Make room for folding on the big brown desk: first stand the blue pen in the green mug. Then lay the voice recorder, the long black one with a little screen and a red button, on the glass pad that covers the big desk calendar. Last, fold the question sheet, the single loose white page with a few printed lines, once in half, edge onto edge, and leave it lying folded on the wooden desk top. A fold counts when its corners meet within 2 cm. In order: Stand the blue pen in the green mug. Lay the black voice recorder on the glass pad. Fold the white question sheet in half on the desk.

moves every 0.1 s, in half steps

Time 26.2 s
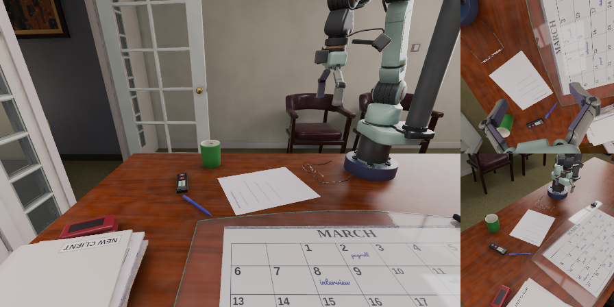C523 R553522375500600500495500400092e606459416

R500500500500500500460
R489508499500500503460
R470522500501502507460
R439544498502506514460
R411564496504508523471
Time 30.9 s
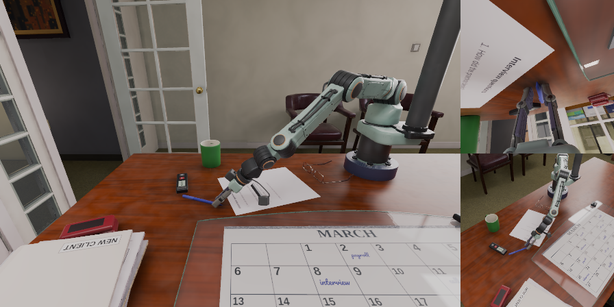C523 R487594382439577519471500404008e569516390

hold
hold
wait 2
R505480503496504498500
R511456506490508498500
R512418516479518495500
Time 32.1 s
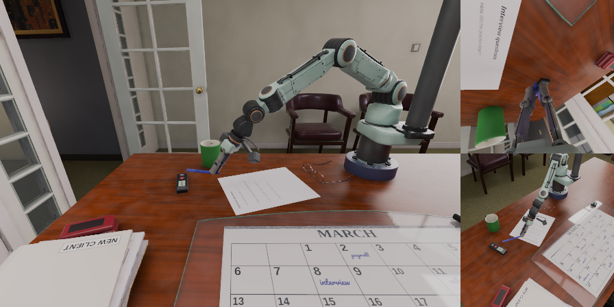C523 R485571392449586508445475421008e568497403

R443432586441550485500
R445436589441550485500
R455436591443550487500
R467436592443550487500
R479436594441550488500
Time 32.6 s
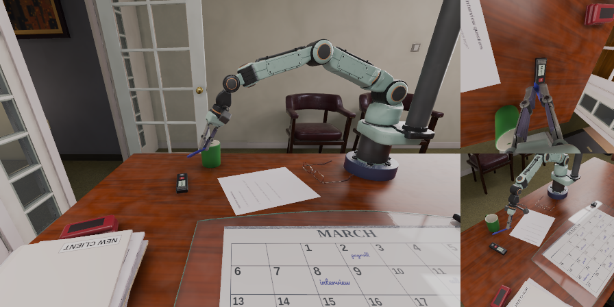C523 R476559409457590489420457457008e562496424

R492436596440550487500
R506436597440550487500
R517436597441550485500
R529440598441548485500
R533442597441548485500
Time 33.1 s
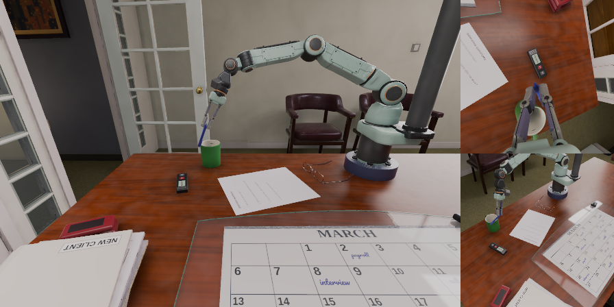C523 R477548426458586470410456500008e565492445

R536450594441548485500
R533460588444548486500
R526478571452540489500
R517494549462532491500
R508504527476520494500
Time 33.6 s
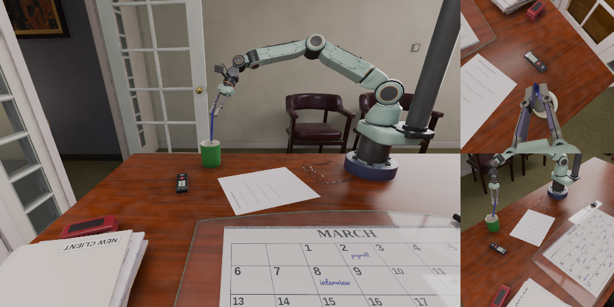C523 R483541442454576454413472541008e573490463

hold
hold
hold
hold
R491506508
R483516517
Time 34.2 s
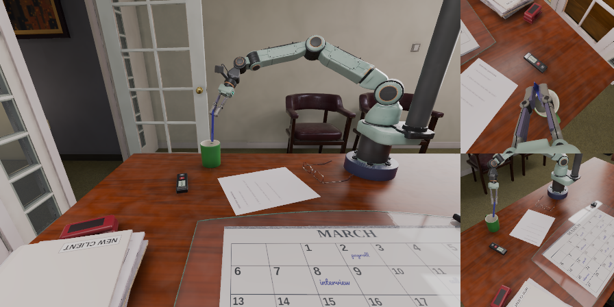C523 R483542443453574453414474545008e573491466

R482538519
R486560518
R491578514
R494586514
R495584512
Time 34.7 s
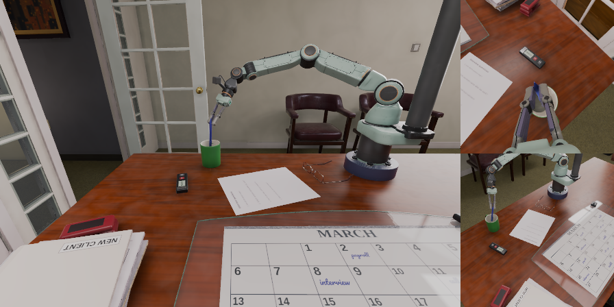C523 R480552446453574452414474544008e570499467

R497580511
R497566508
R498550507
R498530504
hold
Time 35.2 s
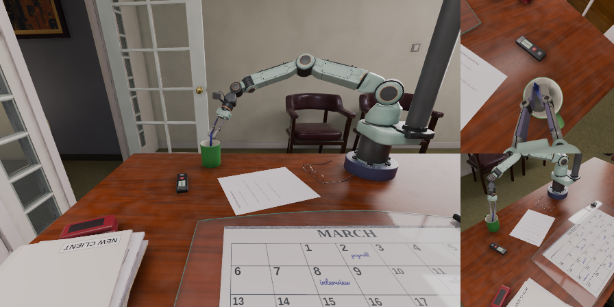C523 R480564448453574453414474545008e568506468

hold
hold
hold
R500500500500500500528
hold
hold
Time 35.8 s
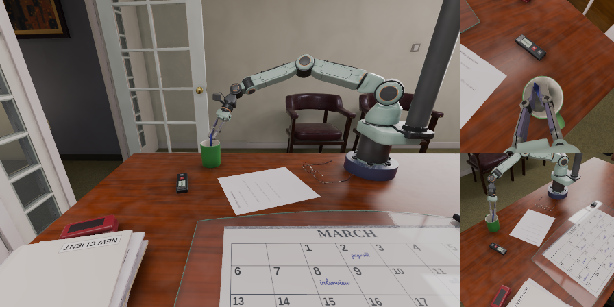C523 R480565448453574453414474545011e567506468

hold
hold
hold
hold
hold
R503480503499502499480
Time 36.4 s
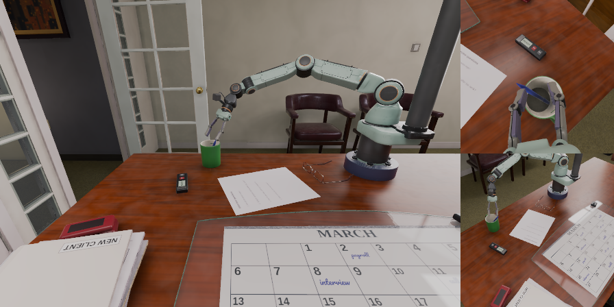C523 R480565448453574453414474545036e567506468

R505456503497506500500
R503424497493518501500
R497408481490530501500
R477436451484542501500e511446477
R458478420482550500500e488474460
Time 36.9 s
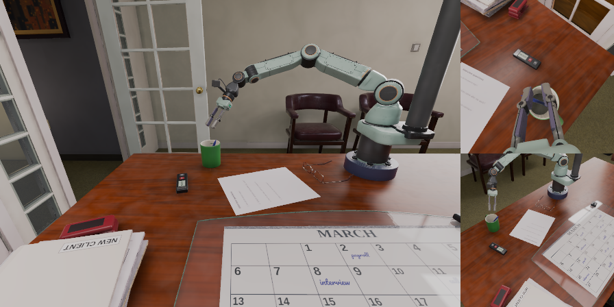C523 R478553445445572457423477559016e571498468

R443524398479552500500
R438548389479552500500
R438562386482550500500
R437568387482550500500
R438574389483550502500
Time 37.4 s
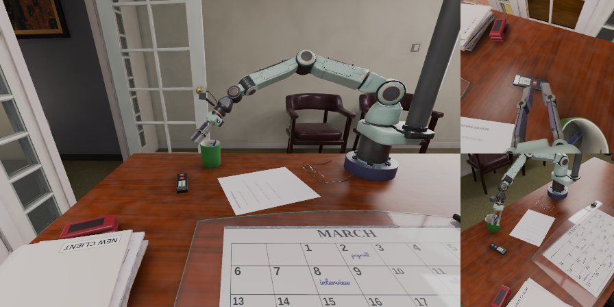C523 R468561426434567467445486582016e563503456

R441578392482552500500
R443584398482552500500
R447588408482552500500
R463584431484544501500
R477574456489534502500
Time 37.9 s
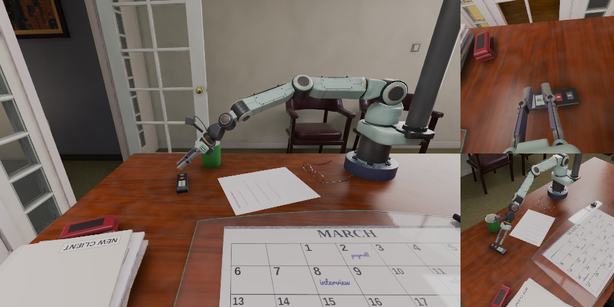C523 R456578406425564484477498597016e555522434

R490550480493522501500
hold
hold
hold
hold
hold
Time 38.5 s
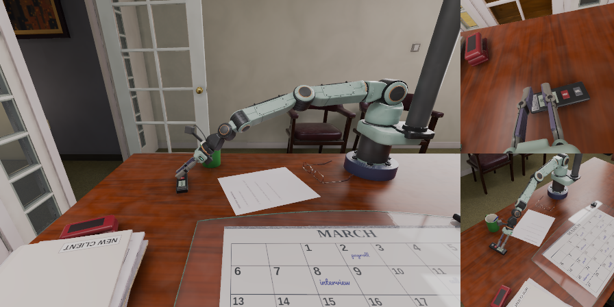C523 R455583404423563488484500599016e555529427

R500520503500498500500
R500540506
R500552506
R503552503500496500500
R510536502500490500500
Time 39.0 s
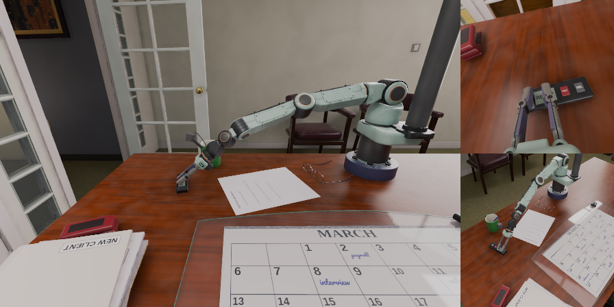C523 R456590405424563487483500598016e556535426

R520520504500482500500
R536508508500472500500
R553504509500460500500
R566504511500454500500
R571504514501448499500
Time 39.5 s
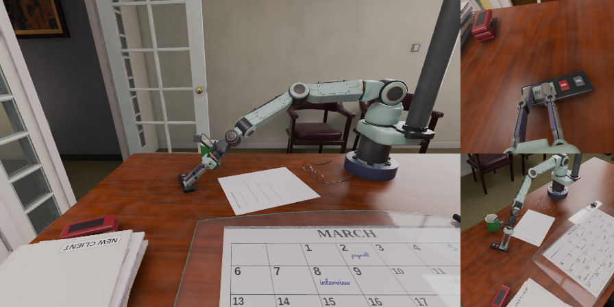C523 R463591406428562470462500593016e555528440

R573504513501448499500
R573504513501446499500
R569502511501450499500
R562498512501454499500
R545484508501466499500
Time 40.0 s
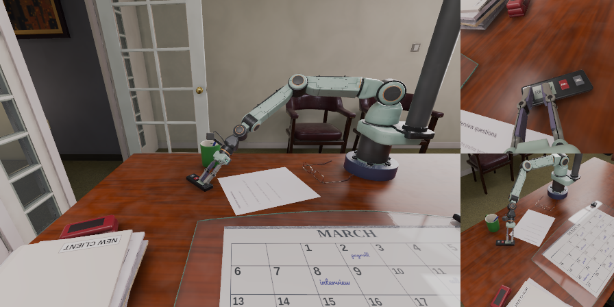C523 R476591409441563449434500576016e558522454

R527468506
R513468502
hold
hold
hold
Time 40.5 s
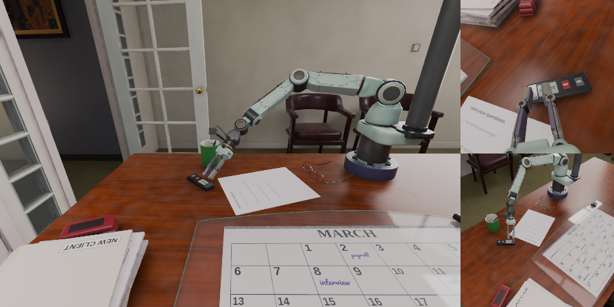C523 R479587409444563446430499571016e560518457

hold
hold
R499494499508494500540
R497490497520488501540
R497482494534478502540
R499480490548468503536
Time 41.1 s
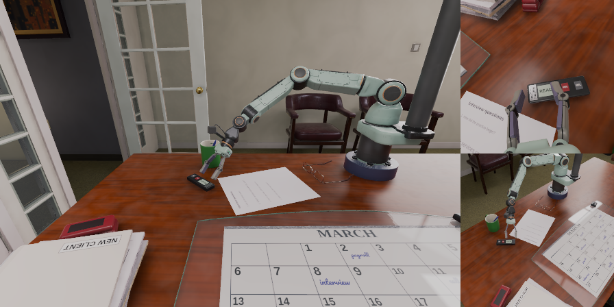C523 R478585409447567448426494567044e559516454

R498476491556462503500
R499476490562458503500
R498476491563458505500
R499476490565458504500
R499478493565458504500
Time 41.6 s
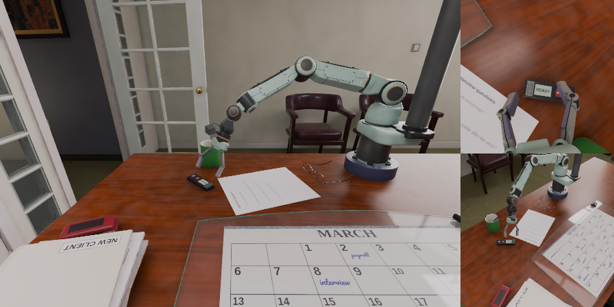C523 R478581407457585468412468534062e558508440

R499480493565458504500
R499484493565458504500
R499486493565458504500
R497488494565458504500
R497492494565456504500
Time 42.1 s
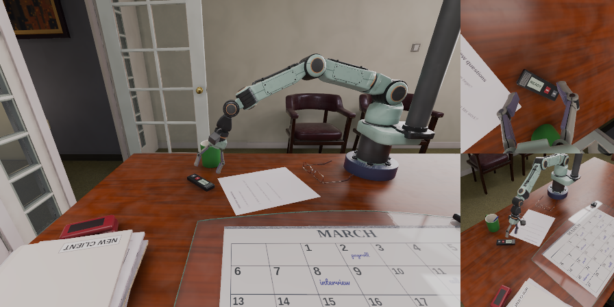C523 R478578406461592495408460492062e558506423

R497496494565456504500
R497498494566458505500
R497500494565458506500
R499504496565458506500
R499508496565458504500
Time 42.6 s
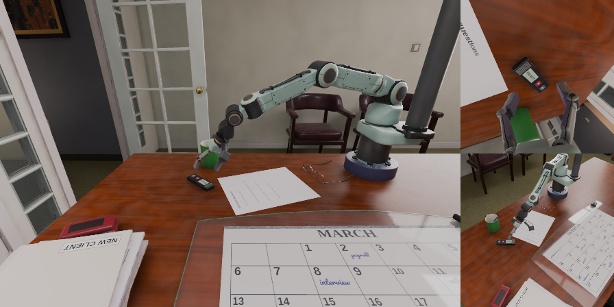C523 R477578405455586522418470451062e561510409

R500514497565458504500
R499518499565458504500
R499520499562458503500
R499520499554466503500
R499516499541474504500
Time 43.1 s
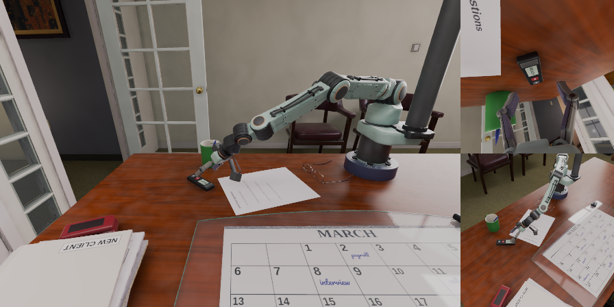C523 R477582405445572542435494424062e565517397

R500510500525484501500
hold
R500502500506496500500
hold
hold
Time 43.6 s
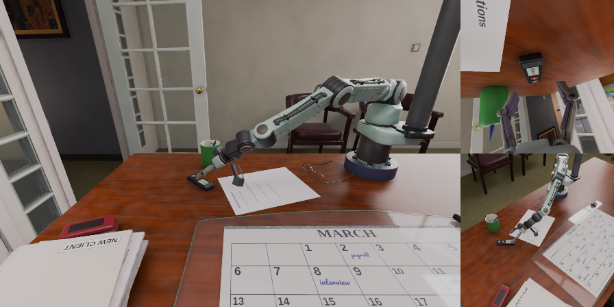C523 R477583405442568544440500420062e566520394

hold
R501516499
R503532497
R504550496
R504556499500502500500
R501552499
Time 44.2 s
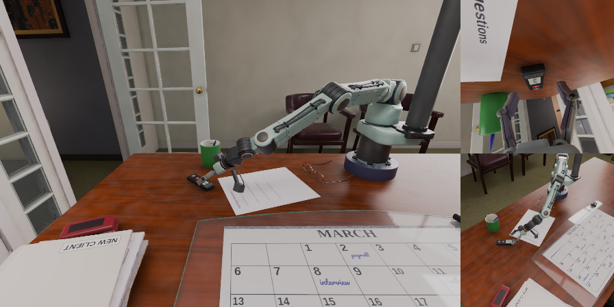C523 R478589404442568545439500420062e565525394

R501542499
R500526500
hold
hold
hold
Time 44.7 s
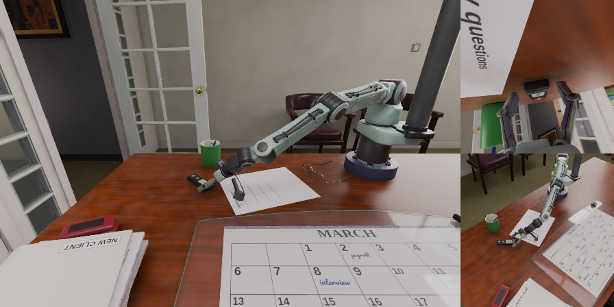C523 R478594404442568545439501421063e565530395

hold
R501500499500500500467
hold
hold
hold
hold
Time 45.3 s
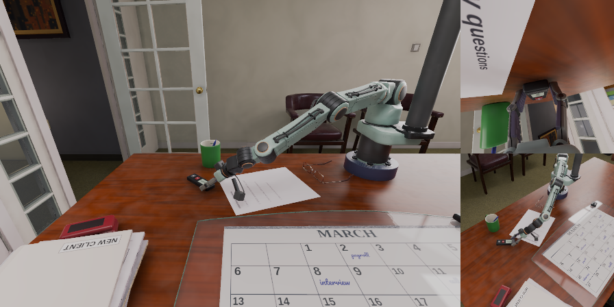C523 R478594404442568545439500421040e565530395

hold
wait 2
R500480500500496500500
R500458497500492500500
R511424488500482500500
R528406472500472500500
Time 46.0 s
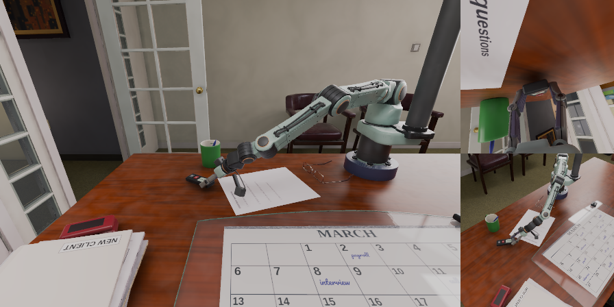C523 R478589404441568543442500419038e566524394

R557416449500460500500e553354466
R583440428500452500500e567368461
R600468414500448500500e574390460
R609486408500446500500e573412464
R610494404499444499500e570428470
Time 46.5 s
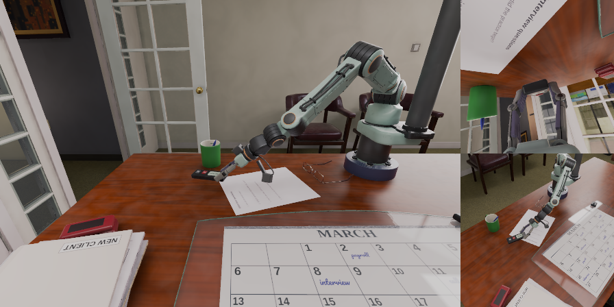C523 R492578391430568523469500405038e577499387

R612498403499444499500
R612498403500442500500
R612500403500442500500
R612500403500442500500
R612500403500442500500
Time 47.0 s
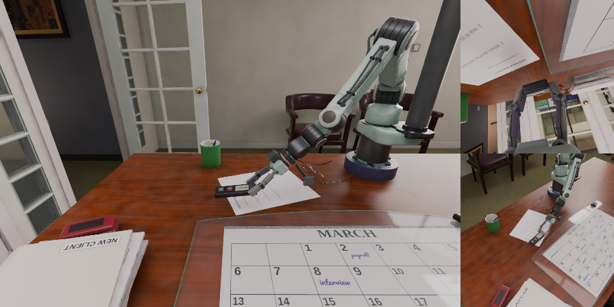C523 R511577374427568498503500400038e589489383

R612498403500444500500
R612498403500444500500
R612500403500444500500
R609504403500444500500
R601524409500450500500
